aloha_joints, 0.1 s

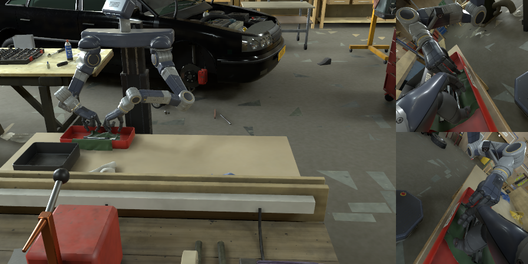R joints 54 35 -60 100 71 -99 -61, 400 -142 870, 0 4 -100, 0 100 4, 33, tips 15 23 125, 24 70 126, 7 71 126, -10 40 66, -22 39 59. L joints 33 51 -78 97 74 -70 -36, 403 -20 869, 0 -6 -100, -1 100 -6, 35, tips 15 -21 124, 24 -71 125, 6 -72 125, -10 -40 66, -21 -39 59. Torso joints 560. Base. Camera 2276 541 1744, -90 -5 -43, -5 100 -1
[0.572, 0.883, -1.358, 1.693, 1.290, -1.230, -0.626, 0.36, 0.015, -0.021, 0.124, 0.024, -0.071, 0.125, 0.006, -0.072, 0.125, -0.010, -0.040, 0.066, -0.021, -0.039, 0.059, 0.934, 0.610, -1.046, 1.753, 1.245, -1.733, -1.065, 0.34, 0.015, 0.023, 0.125, 0.024, 0.070, 0.126, 0.007, 0.071, 0.126, -0.010, 0.040, 0.066, -0.022, 0.039, 0.059, 0.560, 0.000, 0.000, 0.000]

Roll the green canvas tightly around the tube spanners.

[0.555, 0.905, -1.384, 1.701, 1.270, -1.228, -0.582, 0.35, 0.015, -0.022, 0.124, 0.024, -0.071, 0.125, 0.006, -0.071, 0.125, -0.010, -0.040, 0.066, -0.021, -0.039, 0.059, 0.939, 0.602, -1.065, 1.771, 1.214, -1.735, -1.055, 0.34, 0.015, 0.023, 0.125, 0.025, 0.071, 0.126, 0.007, 0.071, 0.126, -0.010, 0.040, 0.066, -0.022, 0.039, 0.059, 0.559, 0.000, 0.000, 0.000]
